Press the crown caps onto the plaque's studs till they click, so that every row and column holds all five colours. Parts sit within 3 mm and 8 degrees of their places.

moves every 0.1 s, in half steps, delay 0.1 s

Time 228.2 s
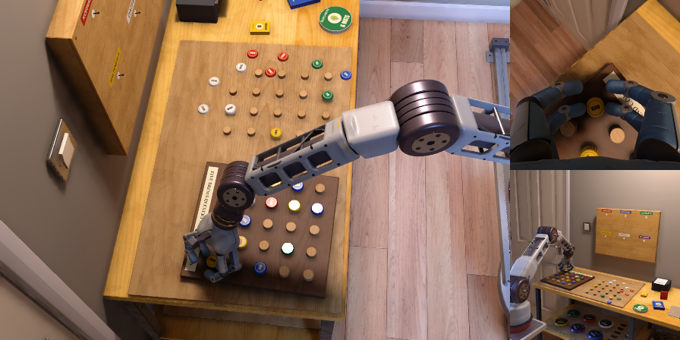C560 R454828374464587466432500573030t518477631i518523631m482522630r482478630e562736406

hold
hold
R500498500t500503500i500498499m500499500r500501500
R500496500t500506500i500494499m500495500r500505500
Ri500495500
Rt500504500i500495500m500495500r500505500
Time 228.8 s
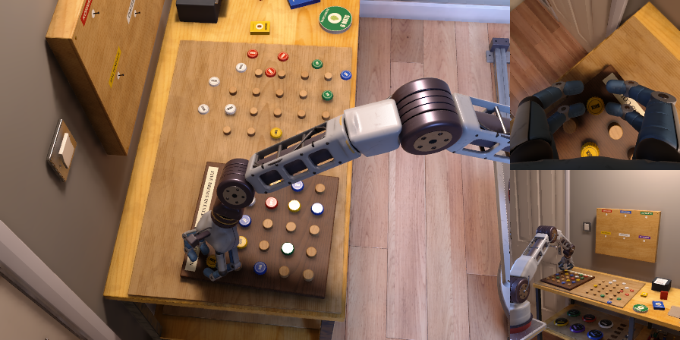C560 R454826374464587466432500573026t518479631i518522630m482522630r482478630e563735406

Rt500502500i500495500m500495500r500505500
R500504500t500502500i500495500m500495500r500504500
R500510500t500502500i500495500m500495500r500505500
R500518500t500503500i500495500m500495500r500505500
R500536500t500504500i500495500m500495500
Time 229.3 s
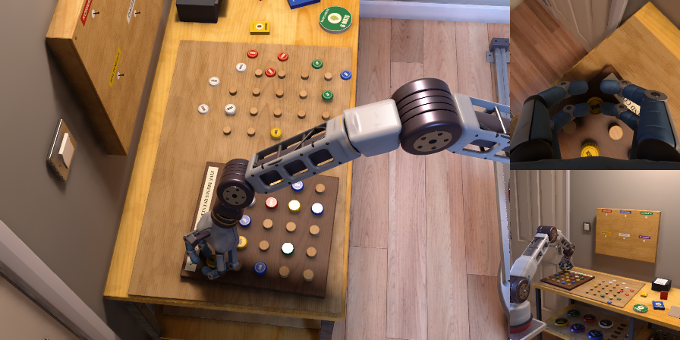C560 R454827374464587466432500573014t518484631i518514631m482514630r482485630e563735406

R501556498t500504500i500495500m500496501r500504501
R502556499t500504500i500495500
Rt500504500i500495500r500502503
Rt500504500i500496500m500498503
Rt500504500i500497500
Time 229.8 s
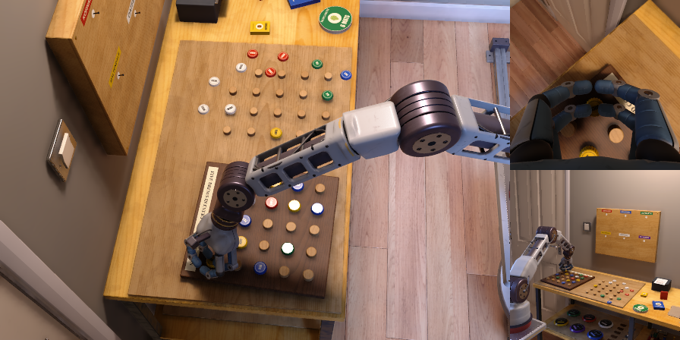C560 R454828374463587467432499573001t518490631i518507631m482511628r482487627e562736406

Rt500504500
R504538499t500494499i500508499m500503504r500499504
R504508499t500490499i500512499m500507504r500495505
R504484507496500501500t500487499i500514499m500513505r500490505
R503476526497504503500t500488501i500513500m500518504r500483505
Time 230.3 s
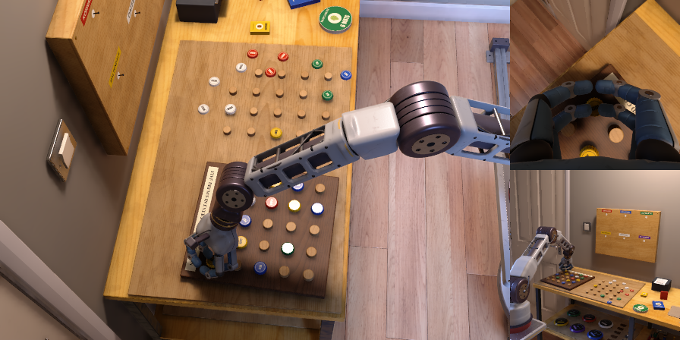C560 R454828374464587467432500573007t518488631i518511630m482512628r482488628e562736406

R501472551497508503500t500489501i500512500m500516501r500483501
R504480575498512501500t500489501i500512500r500489499
R505484594500516500500m500504498r500495498
R507490607500516500500m500501499
R507496613500516500500
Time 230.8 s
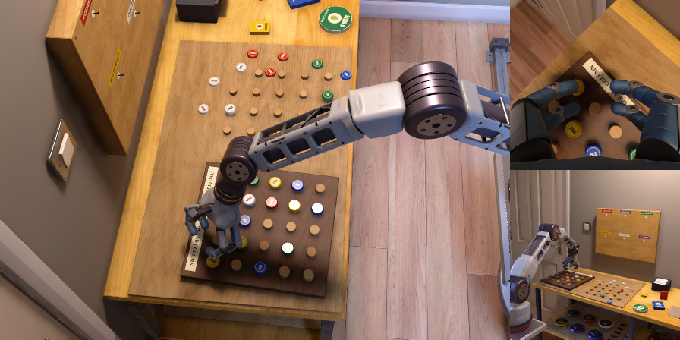C560 R455823389461587469438500579043t518470632i518529630m482531631r482469631e566730413

R507498613500514500500t500500499
R507500613500514500500
R507500613500516500500
R507500613502516501500
R507502613502516499500
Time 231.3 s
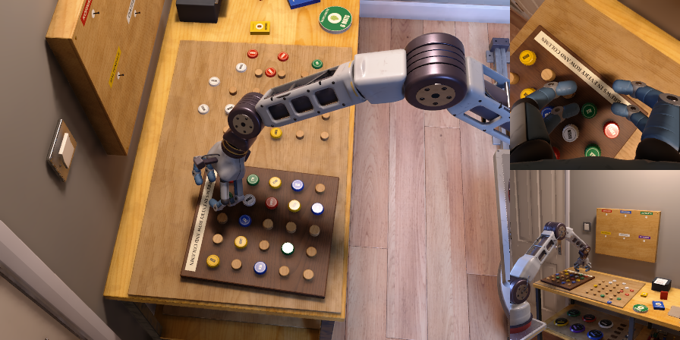C560 R457822419457586474450501586046t518469631i518531630m482531630r482469630e568727426

R507500615500516500500
R507500615500516500500
R507500613500514500500
R507500613500514500500
R507502613500516500500
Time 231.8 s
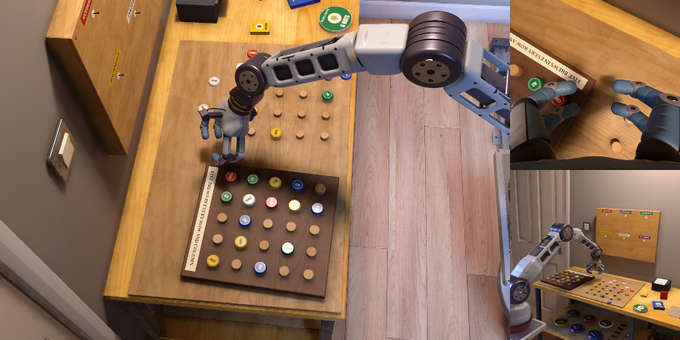C560 R459822449454586480462501592046t518469631i518531630m482531630r482469630e570728439

R507504613502516501500
R506510604502514499500
R505516587500512500500
R504524562500510500500
R503524539
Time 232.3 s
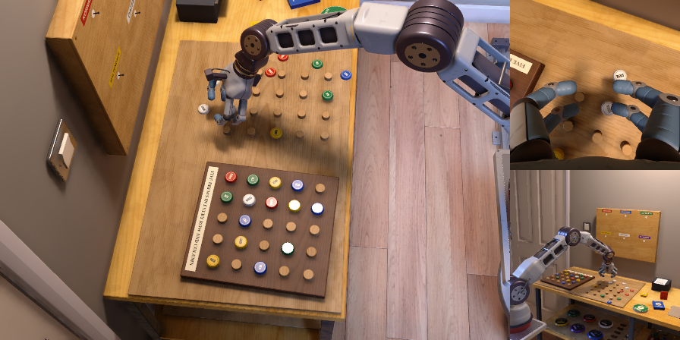C560 R460824477452587487474501597046t518469631i518531630m482531630r482469630e570733451

R501524517500504500500
R500520506
R500512500
hold
R500502500
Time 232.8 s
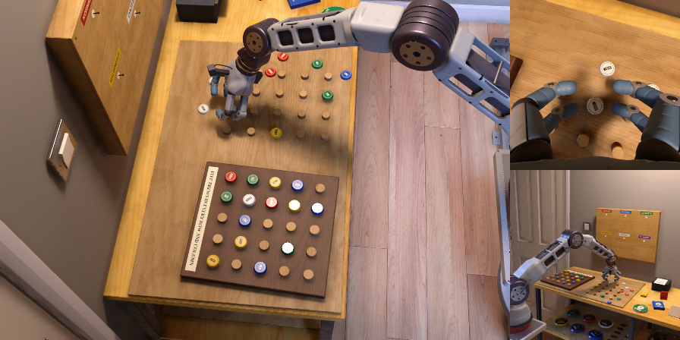C560 R461829482451587488477501597046t518469631i518531630m482531630r482469630e570737454

hold
hold
hold
R501510498t500505500i500497500m500497500r500503500
R501520498t500508500i500494500m500493500r500507500
R501522498t500511500i500490500m500490500r500510500
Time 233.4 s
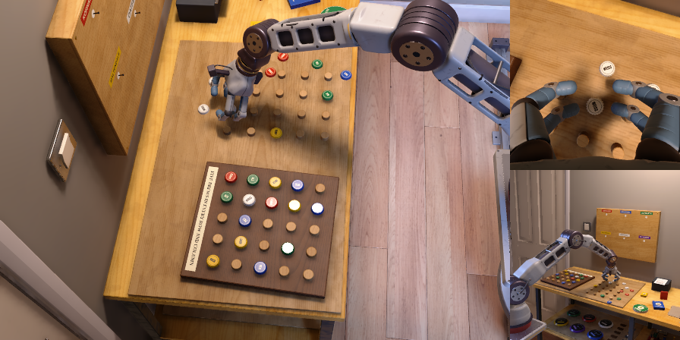C560 R461830482451587488477501597045t518470631i518531630m482531630r482469630e569737454

R500514500502500501500t500510500i500489500m500489500r500511500
R500508500t500508500i500489500m500490500r500511500
Rt500505500i500495500m500495500r500505500
Rt500497500m500499500r500501500
R500500500t500494498i500498498m500495497r500505497
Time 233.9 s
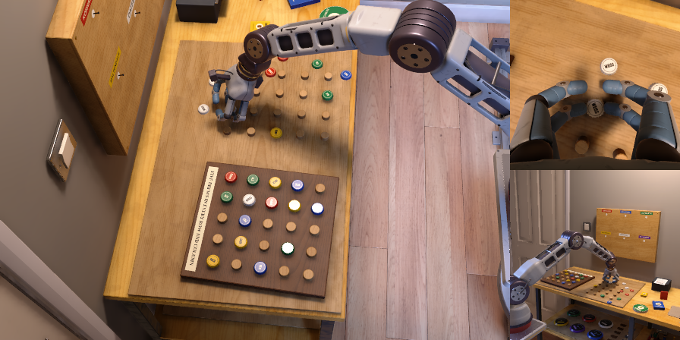C560 R461833482451587489477500597017t518484631i518517630m482520631r482480631e569738454

R500498500t500498498i500493496m500490495r500510495
R500492500t500505496i500488493m500484492r500516492
R500480500i500489494m500483491r500517491
R501468498i500493497
R500462487i500498500
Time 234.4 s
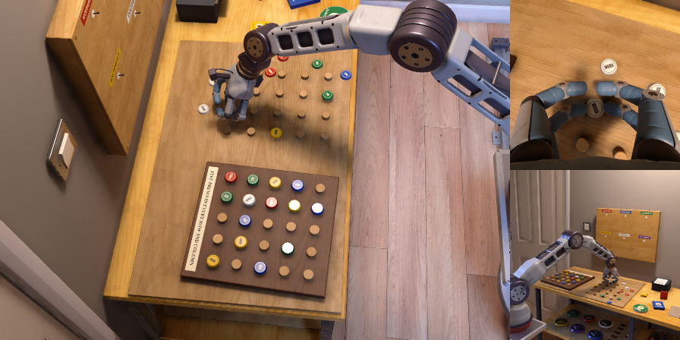C560 R461832482451587489477500597007t518484627i518507624m482520631r482480631e569737454

R498462479
R499474483
hold
hold
hold
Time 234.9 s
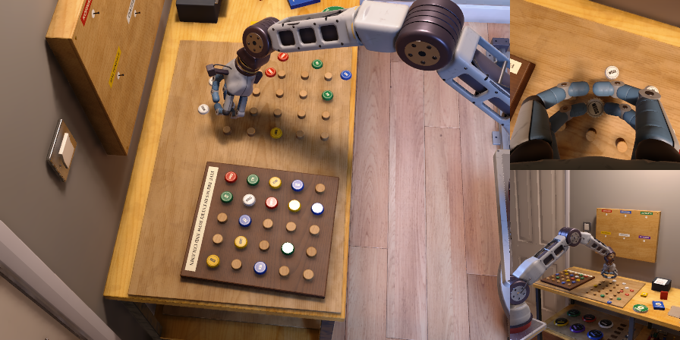C560 R461825479451587489477500597004t518486626i518505624m482520631r482480631e571733452

R499494483
R497490461
R496488436
R497492422
R497494407
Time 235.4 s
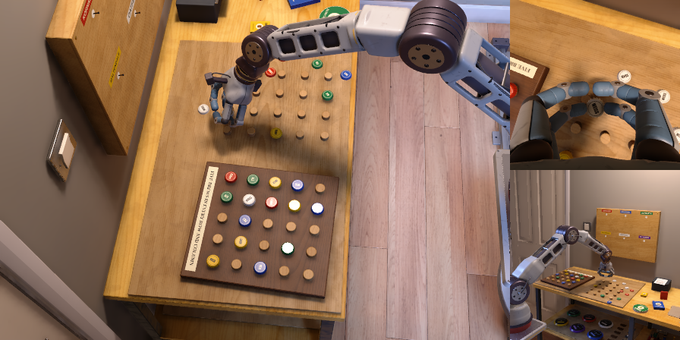C560 R460823469451587489477500597004t518486626i518505624m482520631r482480631e571731448

R497496401
R496498396
R496498396
R496500396
R496500396
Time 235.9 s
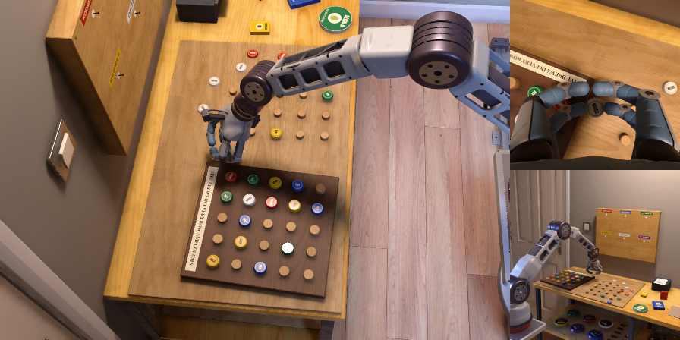C560 R459822443451587489477500597004t518486626i518505624m482520631r482480631e572725435

R496500396
R495500398
R495500398
R497500401
R497500413
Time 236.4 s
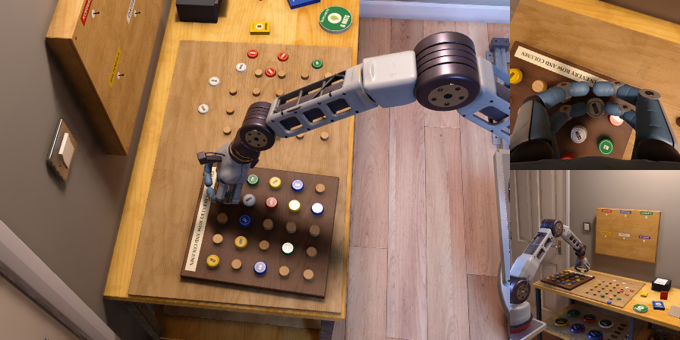C560 R458822416451587489477500597004t518486626i518505624m482520631r482480631e571723421

R498500432
R498506458
R499512477
R500514492
R501514498
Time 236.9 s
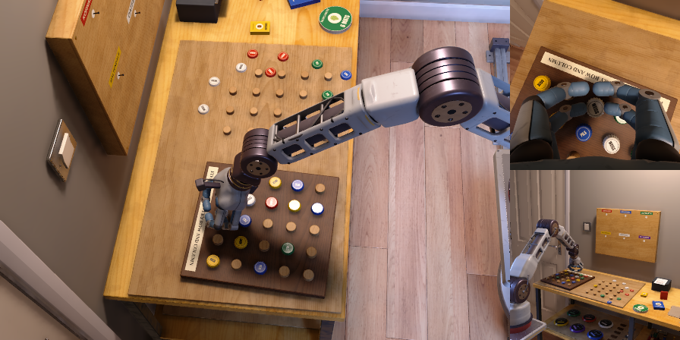C560 R458824403451587489477500597004t518486626i518505624m482520631r482480631e571723414

hold
R500504500
hold
hold
R498510499r500516491
R498522499t500499501i500503501m500486493r500513493
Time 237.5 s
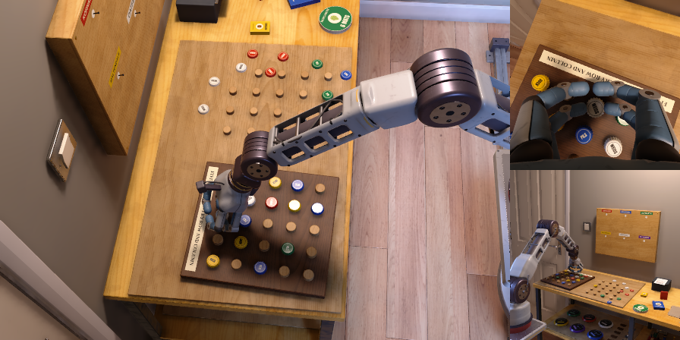C560 R458825403451587489477500597004t518486626i518505624m482520631r482480631e570724413

R498524499t500498503i500508504m500492497r500507497
R500516500t500497504i500511506m500497499r500503499
R500510500i500510505r500503500
hold
Rm500496499r500504499
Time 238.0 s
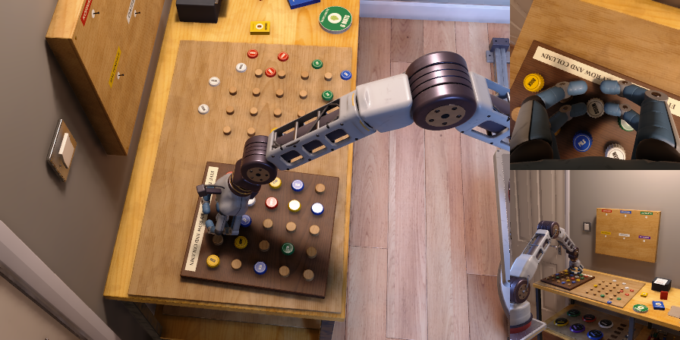C560 R457829403451587489477500597017t518483630i518516630m482520631r482480631e569726413

Rr500504499
Rt500498500i500502500m500497499r500503499
Rt500495500i500506500m500501499r500499499
R500500500t500495500r500498499
R500490500t500496500m500502499r500497499
R502482501
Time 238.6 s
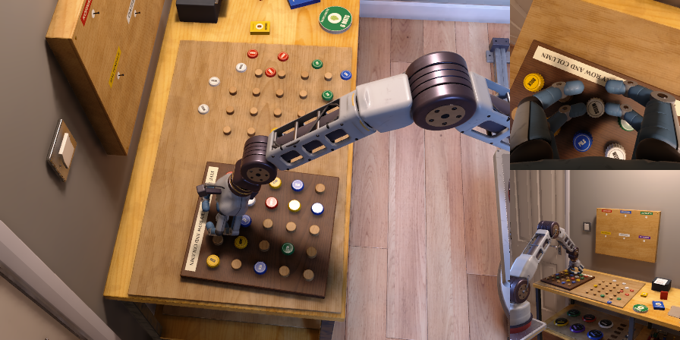C560 R458829403451587489477500597028t518478631i518522630m482521630r482479630e569726413

R502484501r500498500
hold
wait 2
R498498499t500503500i500498500m500499500r500501500
R498496499t500506500i500495500m500496500r500504500
hold
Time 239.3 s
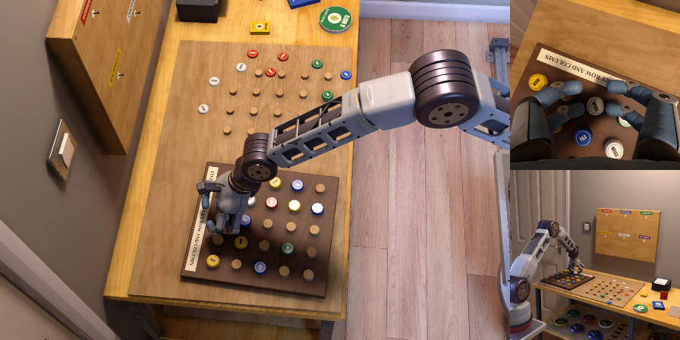C560 R458826403451587489477500597030t518477631i518523630m482522630r482477630e570725413

R500498500i500495500m500496501r500504501
R500500500t500502500i500495500m500496500r500504500
R500504500t500502500i500495500m500495500r500505500
R500510500t500502500i500495500m500495500r500505500
R500518500t500503500i500495500m500495500r500505500
